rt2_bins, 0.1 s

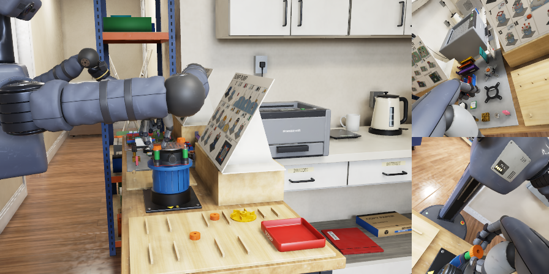R 424 -106 193, -3 3 -100, -91 41 4, 18, tips 16 30 124, 24 64 125, 7 64 125, -10 43 56, -22 42 51. L 472 304 241, 0 0 -100, -100 0 0, 96, tips 15 12 123, 21 -106 124, 4 -106 125, -13 -107 122, -28 -104 102. Base. Camera -62 -1149 446, 52 83 -20, 85 -53 -1

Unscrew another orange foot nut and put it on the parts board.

0 128 128 128 129 127 171 247 128 128 128 128 128 128 128 128 128 128 128 128 128 128 128 128 128 128 128 128 128 0 128 128 128 128 128 128 128 128 128 128 128 128 128 128 128 128 128 128
